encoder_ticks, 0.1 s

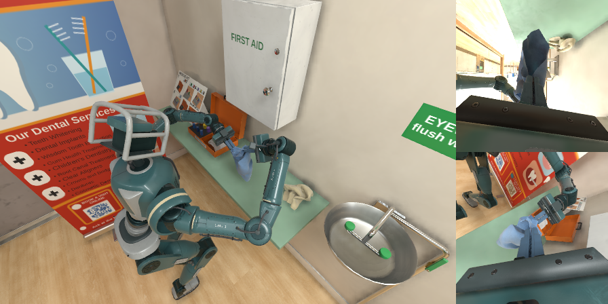R joints 92 52 -56 86 -43 93 -117, 440 -177 312, -13 81 -57, 27 59 76, 2. L joints 90 34 -78 103 117 -42 -39, 451 -69 218, 5 -90 -43, 98 -4 19, 2. Torso joints 265. Base. Camera -4 -684 935, 41 60 -69, 81 -59 -4
3095,2643,1407,3025,1560,3109,718,2,3072,2432,1166,3216,3384,1574,1606,2,265,0,0,2048

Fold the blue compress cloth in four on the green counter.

3086,2664,1397,3047,1559,3081,781,0,3129,2444,1147,3235,3339,1567,1665,1,265,0,0,2048
